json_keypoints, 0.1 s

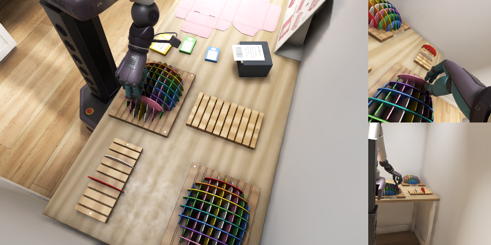R 436 -190 114, 3 -11 -99, 22 -97 12, 5, tips 14 38 124, 23 58 125, 6 58 125, -10 43 56, -22 42 51. Base. Camera 778 -460 754, -23 38 -90, 82 57 3
{"arm": {"points": [431.9, -176.4, 233.3, 433.0, -177.6, 112.6, 438.6, -201.7, 115.5], "thumb": [14.1, 38.0, 124.3], "index": [23.4, 57.6, 125.3], "middle": [6.1, 58.1, 125.3], "ring": [-10.5, 42.8, 56.1], "little": [-22.0, 41.8, 51.2]}, "base": [0.0, 0.0, 0.000]}

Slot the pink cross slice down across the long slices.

{"arm": {"points": [429.3, -169.9, 246.1, 430.9, -177.3, 125.7, 436.4, -201.7, 129.9], "thumb": [14.1, 36.3, 124.3], "index": [23.2, 57.1, 125.2], "middle": [6.0, 57.3, 125.2], "ring": [-10.5, 40.8, 60.1], "little": [-22.0, 41.8, 54.2]}, "base": [-0.1, -0.1, 0.000]}
